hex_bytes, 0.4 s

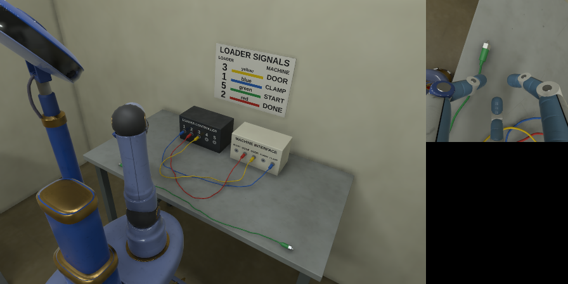R -346 796 1064, -29 88 38, 66 -10 74, 35, tips 0 -25 146, 22 13 147, -22 13 146. Base. Camera 874, 2 55 83, 100 -3 0

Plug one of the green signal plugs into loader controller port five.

912691A138D0824650C02800800800800800800800800800800800800
